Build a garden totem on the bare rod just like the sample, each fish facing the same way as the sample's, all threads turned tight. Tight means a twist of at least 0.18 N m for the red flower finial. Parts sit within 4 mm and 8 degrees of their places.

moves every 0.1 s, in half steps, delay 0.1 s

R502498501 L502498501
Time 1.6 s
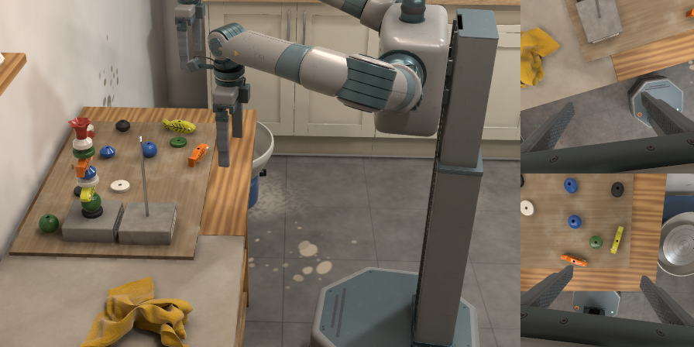C532 R452723764500600500518500598128e515668821 L487722629500600500518500598128e557655580

hold
R505500497496502501500
R506504492492506500500
R510506483485510498500e500508510
R513508476478514495500e501510514
R517508467472518495500e503512522
R520508458465524492500e505516530
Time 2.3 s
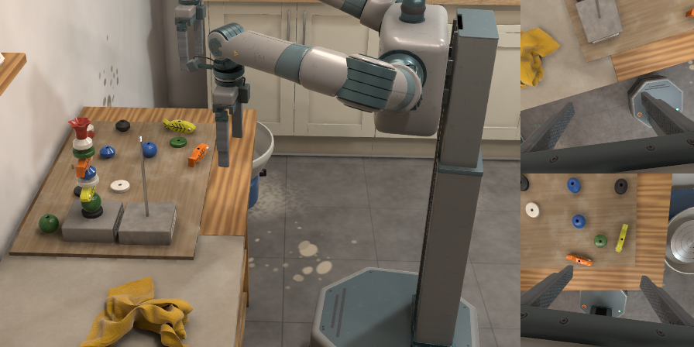C532 R453724762501600493523506597128e515669823 L487722629500600500518500598128e557655580

R522504449460530489500e509520537
R527498444455538484500e510522541
R528488439448544480500e515526550
R529478435442548473500e517528553
R529466435438554466500e521532559
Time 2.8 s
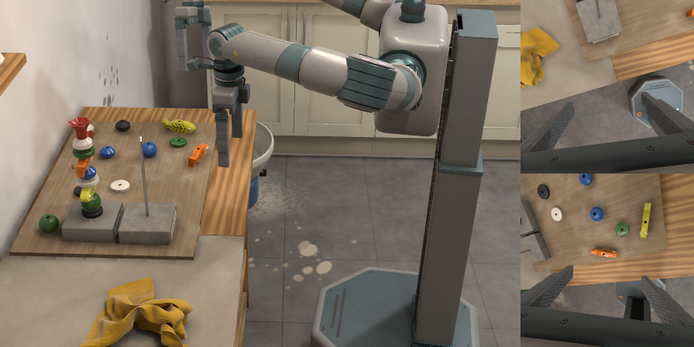C532 R458724750505592461549532581128e518673834 L487722629500600500518500598128e557655580

R526452438434560459500e524536562
R523436445432564451500e529536567
R516422455430568441500e531540568
R505412470427572432500e536544571
R493404487425574422500e541546572
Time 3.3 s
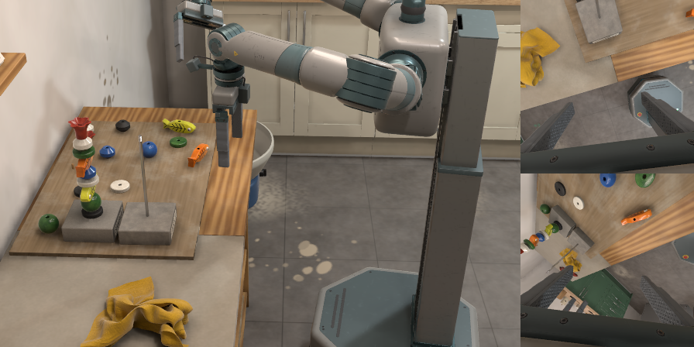C532 R462713737503562422587536532128e525680848 L487722629500600500518500598128e557655580

R480402509423574414500e547548575
R465404533421574406500e554544575
R453412559419574399500e558544574
R442430582418572393500e559544570
R435450605417570389500
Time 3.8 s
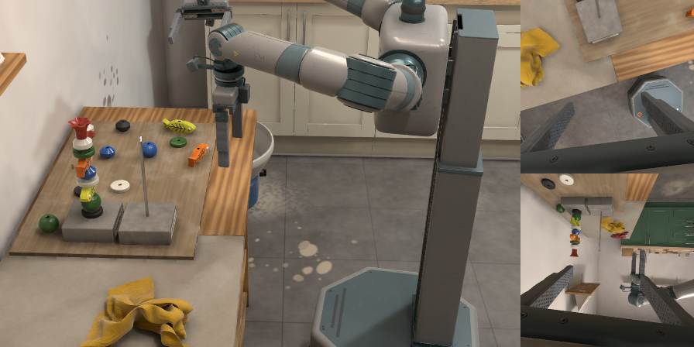C532 R456694742479517404593474475128e536687864 L487722629500600500518500598128e557655580

R432478624416568387500
R434508640418568384500
R443538652418566384500
R457568657420566386500
R474596659421564388500
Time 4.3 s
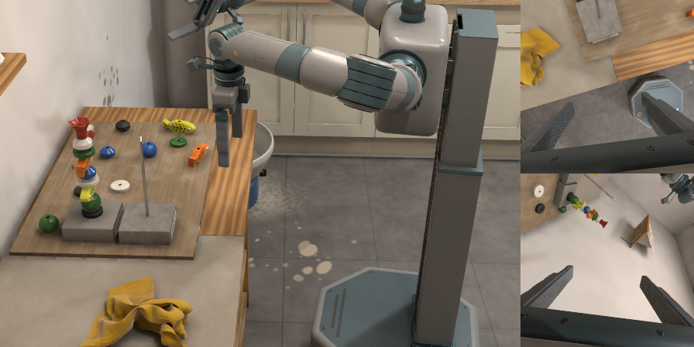C532 R442693768438498422524404483128e551695877 L487722629500600500518500598128e557655580

R495618654423564391500
R516634648426564395500
R537640639432564401500
R555640629438562406500
R570638616443560413500
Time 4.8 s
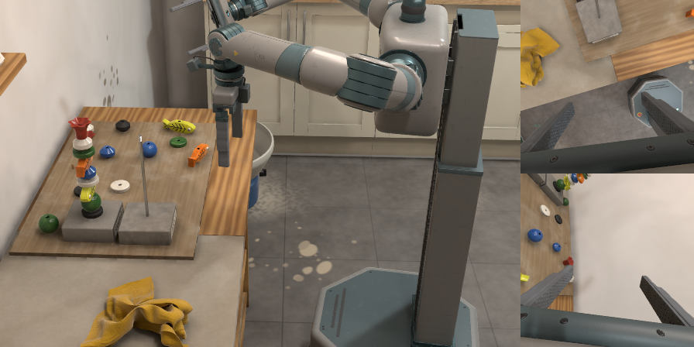C532 R442716797416520450460416535128e564700885 L487722629500600500518500598128e557655580

R583630601449558418500
R594624588454556425500
R601612574460552432500
R598594564467548440500
R587570559471544450500
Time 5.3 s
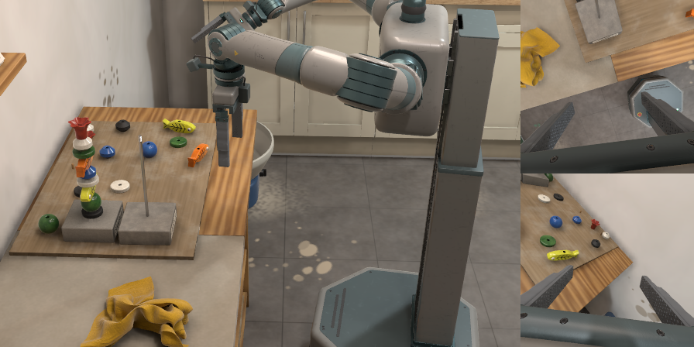C532 R460745819422557473450471582128e580703891 L487722629500600500518500598128e557655580

R573548554477540458500
R561532545482534467500
R550522537485528475500
R538516528489522480500
R527510518492516485500
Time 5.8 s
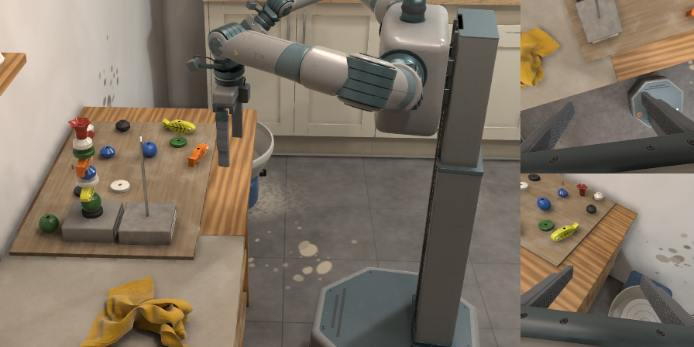C532 R474755829433572482470496595128e587703893 L487722629500600500518500598128e557655580

R515506511
hold
R504500501
hold
hold
hold
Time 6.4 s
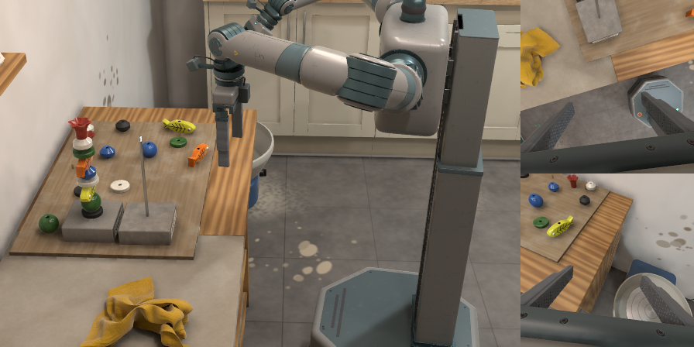C532 R477756831436575483475500597128e588703893 L487722629500600500518500598128e557655580

hold
hold
R502496500
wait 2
B501501503
B506506513
R502498500 B512513527
B518520541
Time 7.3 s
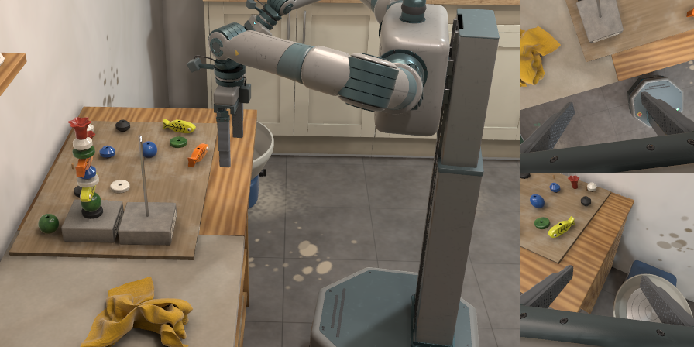C532 R475756829436575482473500596128e585703892 L488721627500600500517500599128e558655578

B523526553
B528531564
B531535572
B533538577
B533539579
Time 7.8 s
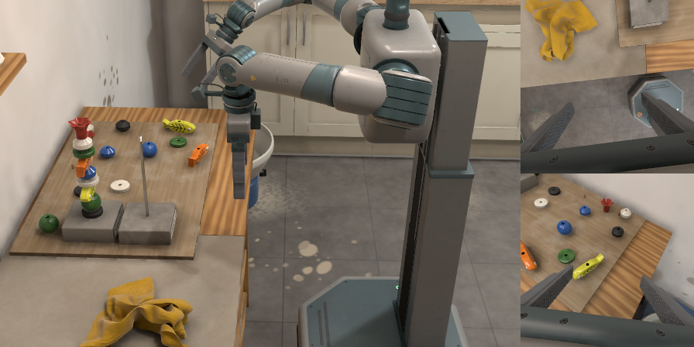C532 R440756781442575468453500588128e528703863 L497722587500600500494500600128e579655552

B533539578
B531536575
B529533568
B525528559
B520523547
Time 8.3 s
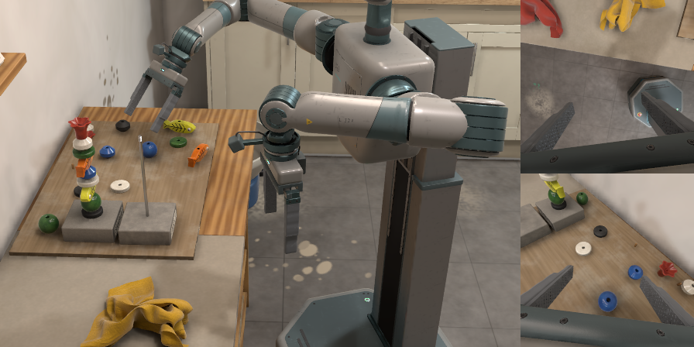C532 R415756721451575456433500574128e486703828 L517722547500600500471500596128e602655535

B514516535
B508509520
hold
hold
hold
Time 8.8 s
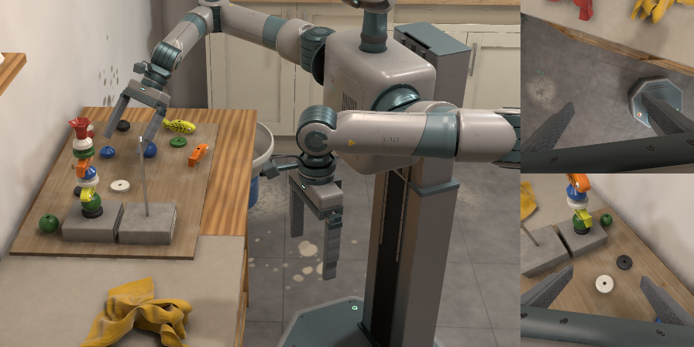C532 R409755694456575451426500567128e468703808 L530722531500600500461500592128e615655529

hold
hold
hold
hold
hold
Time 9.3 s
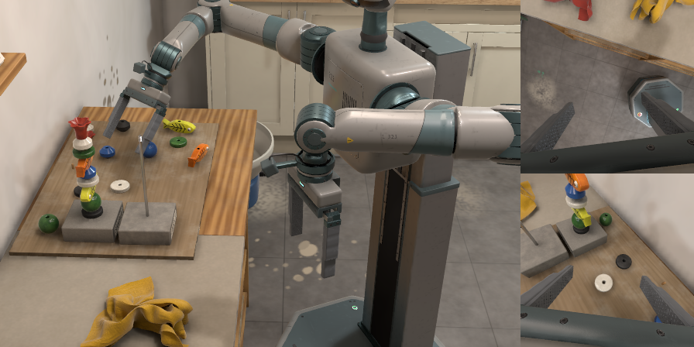C532 R409756694456575451425500567128e468703807 L529722531500600500461500592128e615655529

R503498503
hold
L502498501
hold
R500500500500500500460 L502498501
R481514497503496497460
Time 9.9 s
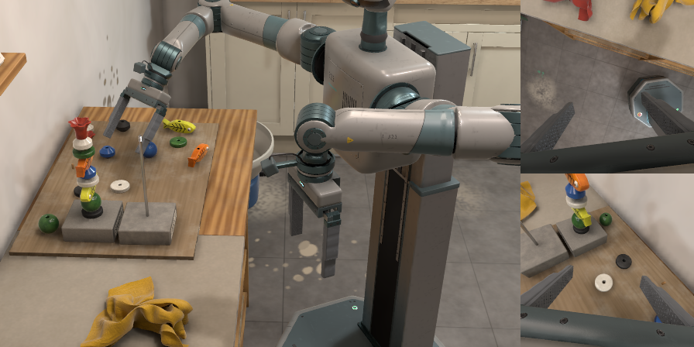C532 R409756694456575451426500567128e468703808 L529722531500600500461500592128e615655529

R459530492507490496460
R435550485511484493482
R419560481513482493500
R411564481512480491500
R411564481512480491500
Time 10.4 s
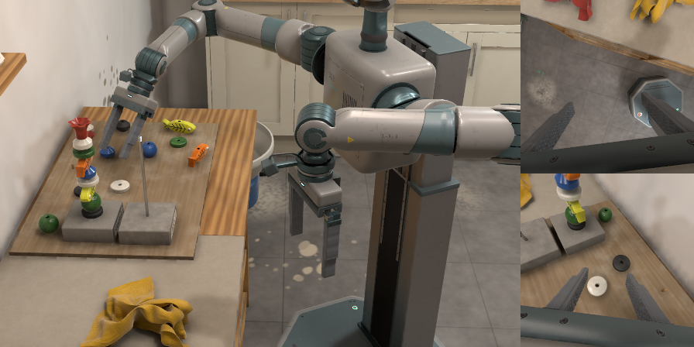C532 R400763692462579452421500561072e463704801 L529722531500600500461500592128e615655529

R422556484511482493500
R437546487509486496500
R461528493e473502457
R483512496504496499500e486498477
R496502501
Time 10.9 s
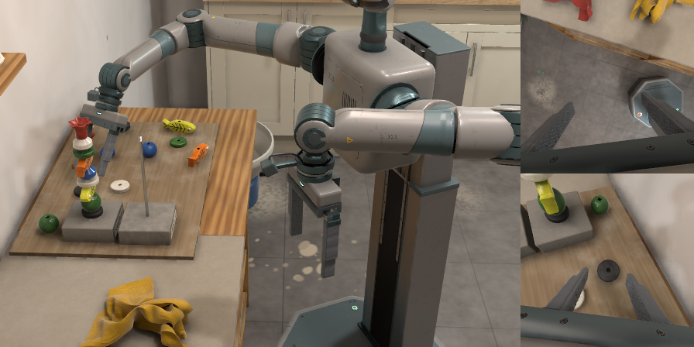C532 R385774689473584454414500551072e453707788 L529722531500600500461500592128e615655529

R500496502500500500500
R502498501
hold
R499508496
R492526485
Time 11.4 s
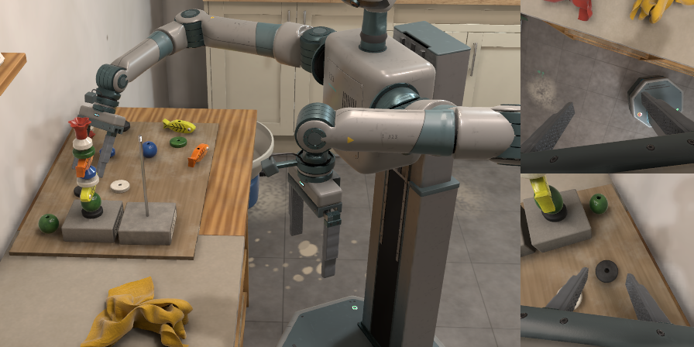C532 R384775688473585454414500550072e453707787 L529722531500600500461500592128e615655529

R486546477
R485554471
R485550475
R489536480
R493522489
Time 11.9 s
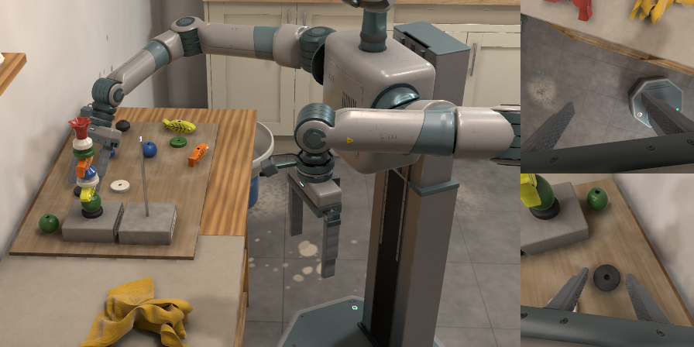C532 R381784684474585454414500550072e450711782 L529722531500600500461500592128e615655529

R499510494
hold
hold
hold
R502498501500500500460
R502498501500500500460
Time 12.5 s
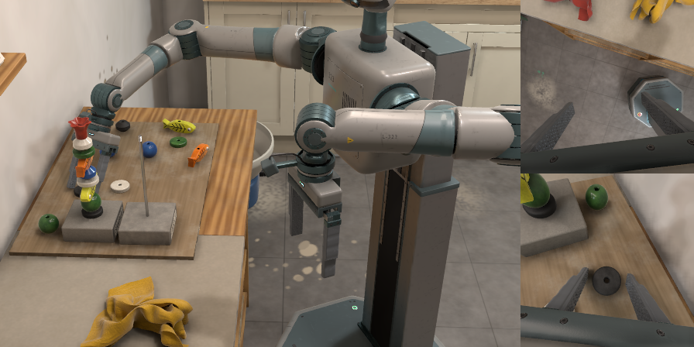C532 R380786682473585454414500550072e449713780 L529722531500600500461500592128e615655529

R502498501500500500460
R500498502500500500490
R500498502500500500490
R500498502500500500490
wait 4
R504462501
R510424500e500462506
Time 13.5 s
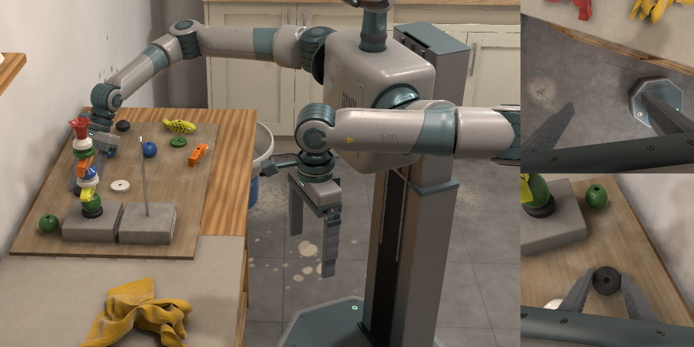C532 R380786683473585454414500550053e449713780 L529722531500600500461500592128e615655529

R525386494
R546374486
R569378481500500500500
R583386477
R590392473
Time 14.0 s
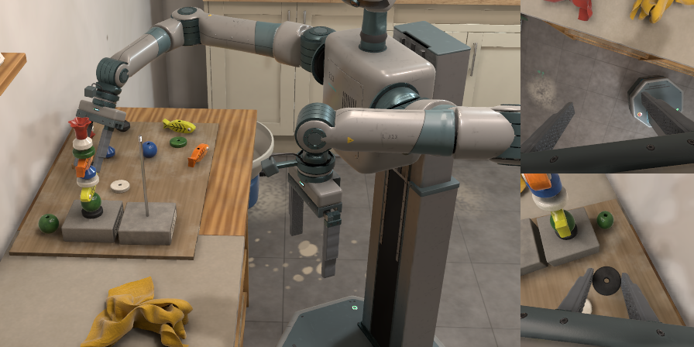C532 R390762680473585454414500551053e451702784 L530722531500600500461500592128e615655529

R591392469e503452503
R587390462e498446490
R583390454e492442477
R577392444e487442464
R568390436
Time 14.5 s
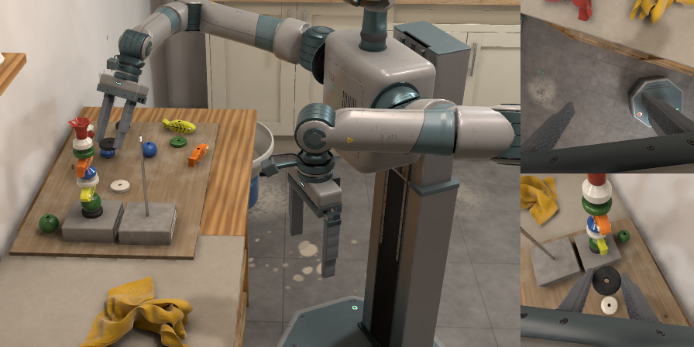C532 R407740671473585454414500551053e451691783 L530722531500600500461500592128e615655529

R560390427
R552392421
R549392416
R547396414
R556408410e486434411
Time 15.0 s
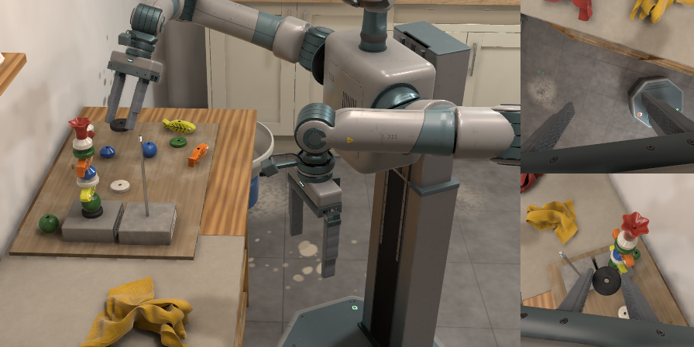C532 R418718655473585454414500551053e447678768 L529722531500600500461500592128e615655529

R567430411e490438410
R569466421
R563498439
R543514465
hold
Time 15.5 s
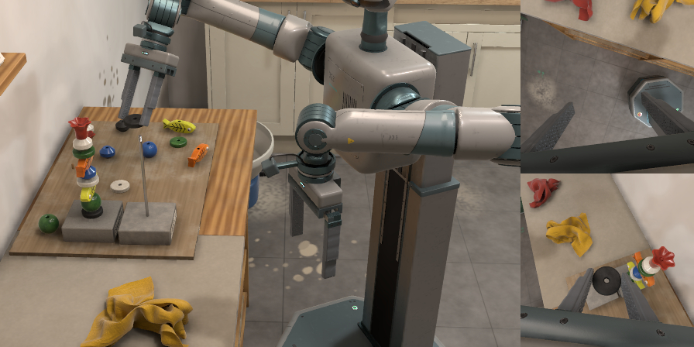C532 R431711639473585455414500551053e445669753 L530722531500600500461500592128e615655529

hold
hold
hold
hold
R500514502
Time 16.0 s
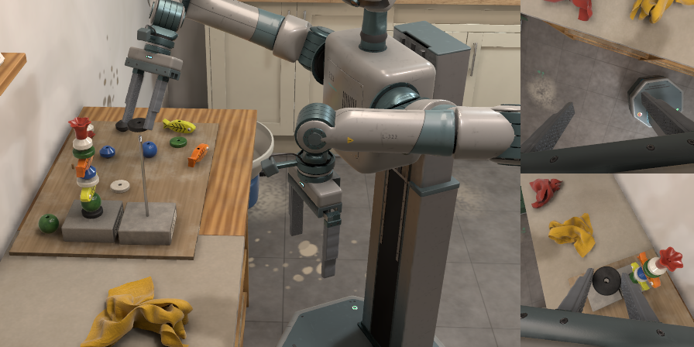C532 R432711639473585454414500551053e445670753 L530722531500600500461500592128e615655529

R501528504
R501536504
R501530506
R501526504
R501528504
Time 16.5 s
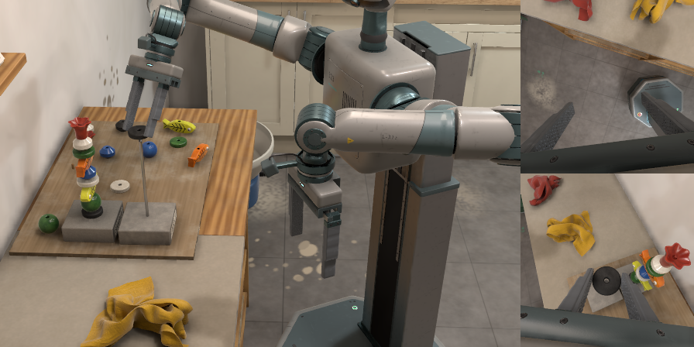C532 R431717639473585454414500551053e444672753 L529722531500600500461500592128e615655529

R500550502
R500572502e492534502
R501596504
R501606504
R500612502
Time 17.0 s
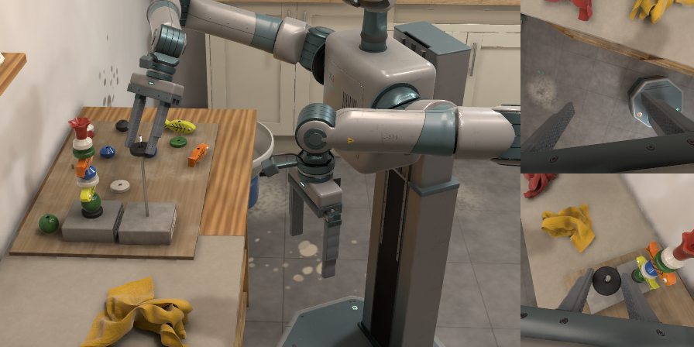C532 R431733639473585454414500551053e442681754 L530722531500600500461500592128e615655529

R502612501
R500612502
R501612504e493566496
R501612504e495560495
R501610504
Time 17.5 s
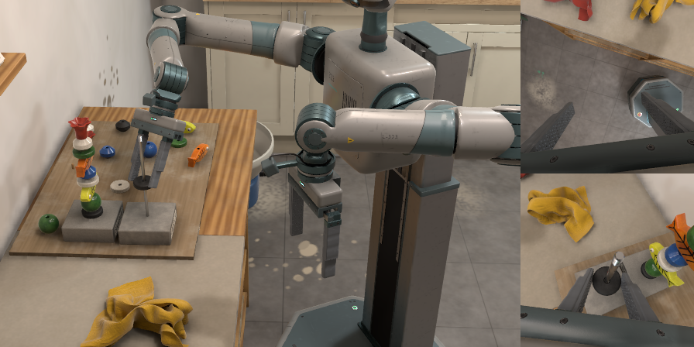C532 R431756639473585454414500551053e440694754 L530722531500600500461500592128e615655529

R503600503
R503588503
R502564501
R500544502
R500522502
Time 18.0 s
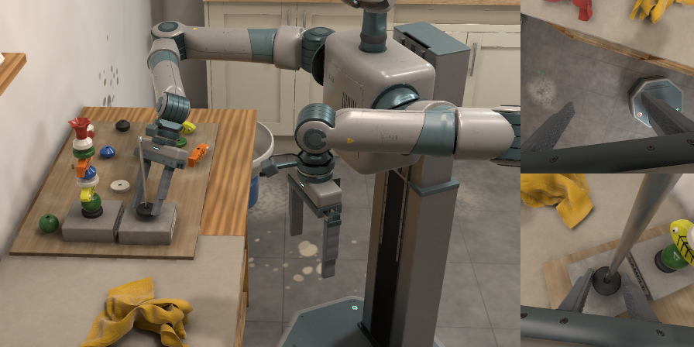C532 R431774639473585454414500551053e440705753 L529722531500600500461500592128e615655529

hold
hold
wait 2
R503498503500500500519
hold
hold
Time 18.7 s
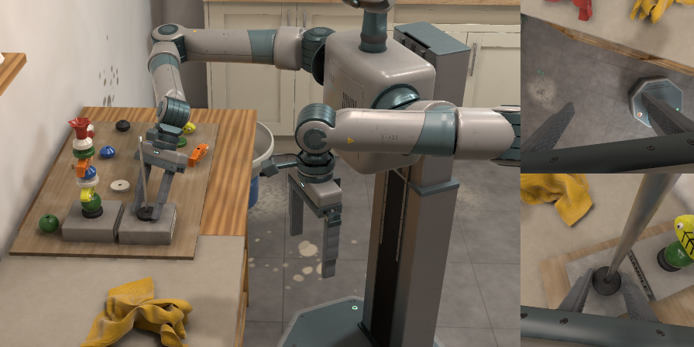C532 R431775639473585454414500551072e440706753 L530722531500600500461500592128e615655529

R500498502
R501494506
R511472518
R519444536
R524420556e513450552 Le493498498
R517414568e518442564
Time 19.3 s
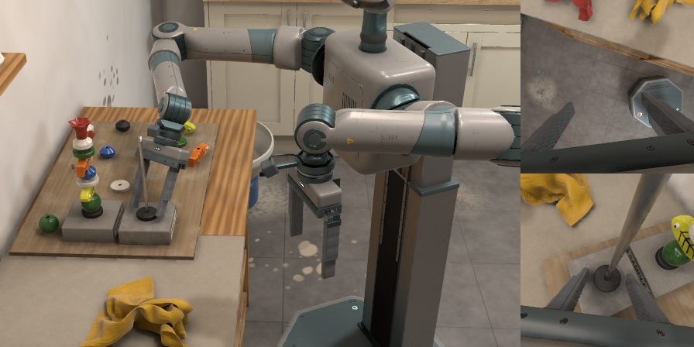C532 R433770642473585454414500551072e441702758 L529722531500600500461500592128e615655529

R488432577
R456460579500498500500
R427488578
R412506576500498500491
R407514573500498500500
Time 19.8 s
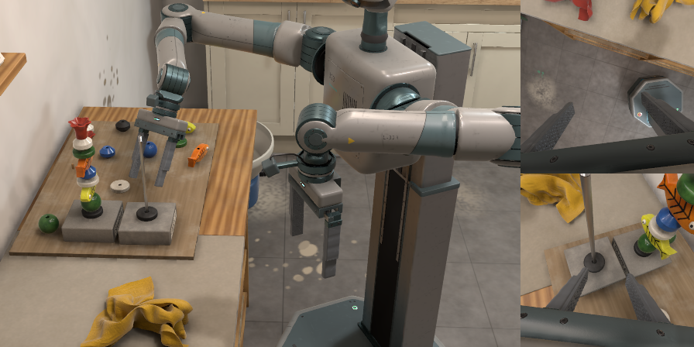C532 R427760657473585454413500550072e446697775 L530722531500600500461500592128e615656528

R404518571500498500500
R404518571500498500500e521508544
R404516569500498500500
R402516563500496502500
R398518552500494502500
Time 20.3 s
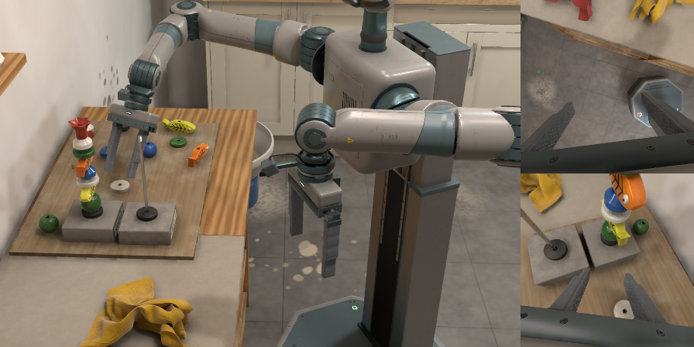C532 R407764671475585453412500548063e451699784 L530722531500600500461500592128e615656528

R394520530500488502500
R394520506500484500500
R402520471500478500500
R412518444500474502500e456520400
R428514417500470502500e456518381
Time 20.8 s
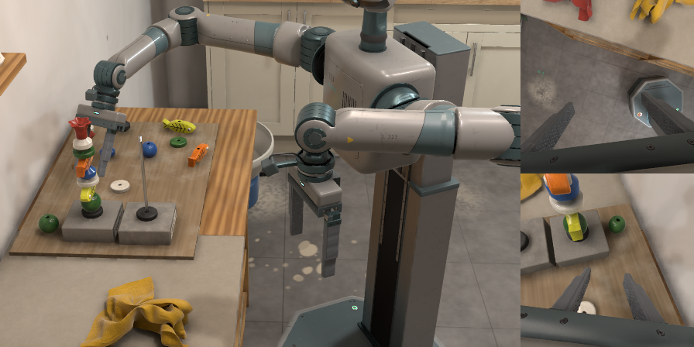C532 R385768674480585451408501538063e446704774 L529722532500600500461500592128e615656528

R441510403500470502500
R451508395499470502500
R459510393500470502500
R463508400499472502500
R468506413500476502500
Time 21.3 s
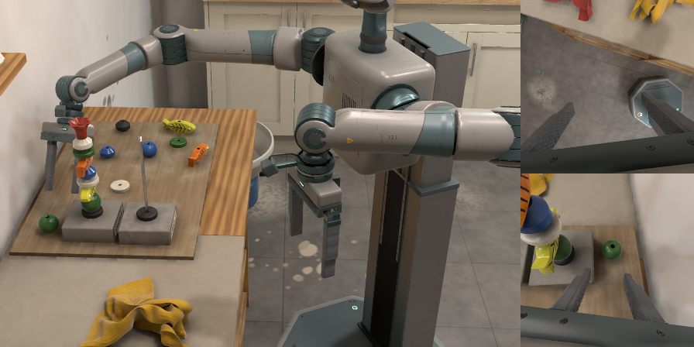C532 R373771656490585448402501519063e440707752 L529722531500600500461500592128e615656529

R480504445
R491500473
hold
hold
R501498504
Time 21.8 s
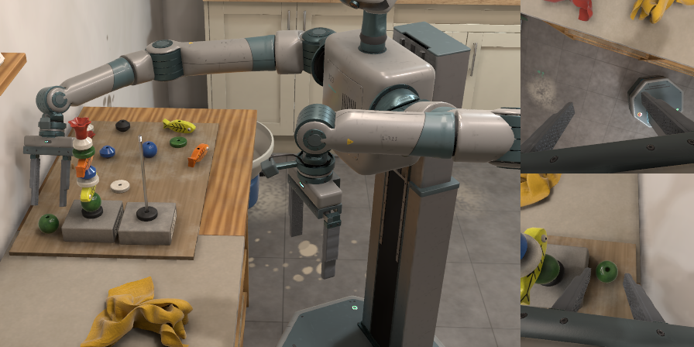C532 R369772644496585447400500509063e438710734 L530722531500600500461500592128e615656529

hold
R500510494
R500530482
R499548471
R500556467
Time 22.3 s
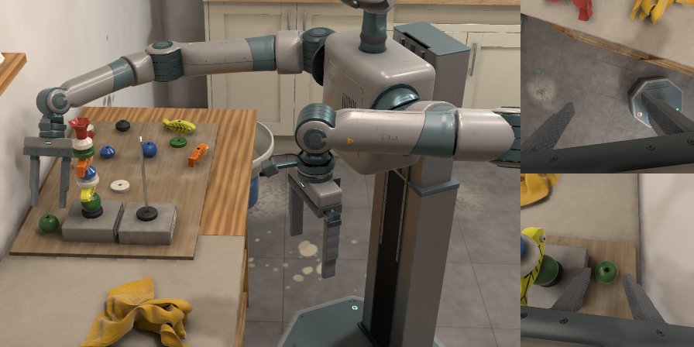C532 R369774643495585447400500509063e438711733 L530722531500600500461500592128e615656529

R499550471
R501536479e506518457
R501522489
hold
hold
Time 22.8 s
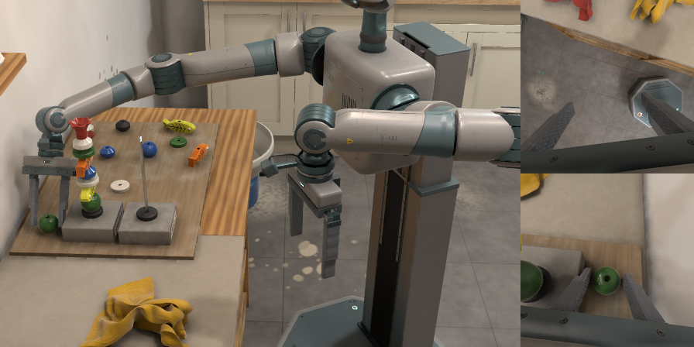C532 R368783637495585447400500509063e439716724 L529722531500600500461500592128e615656528

hold
R502498501498500500460
R502498501498500500460
R502498501498500500460
R501498504500500500490
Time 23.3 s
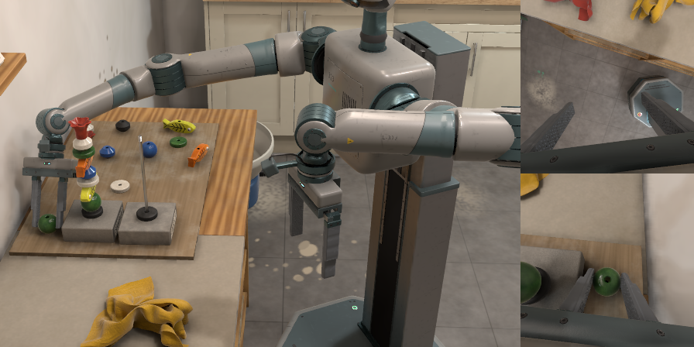C532 R368784637495585447400500509051e439716724 L530722531500600500461500592128e615656528

R503498503500500500490
R503498503500500500490
hold
hold
hold
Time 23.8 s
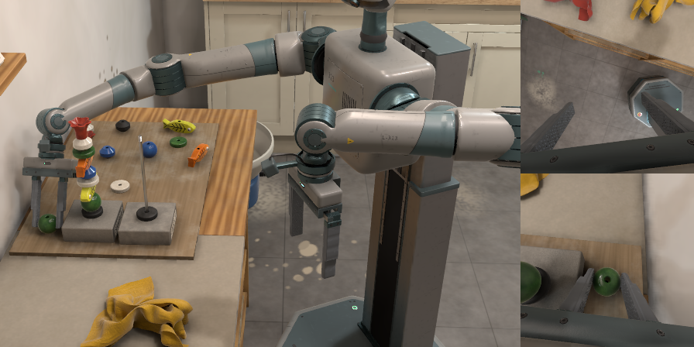C532 R368784637495585447400500509051e439716724 L530722531500600500461500592128e615656528

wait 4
R501498506
hold
hold
R503464505
R505432511
R509404529
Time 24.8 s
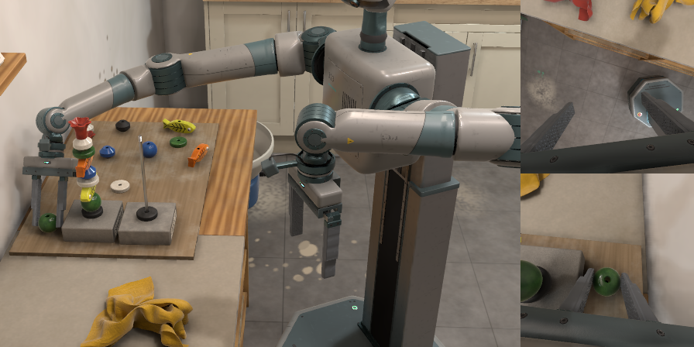C532 R368780638495585447400500509051e439714726 L529722531500600500461500592128e615656528

R518402549e494444567
R525418576500502500500
R529432592
R532446603
R534450605500502498500
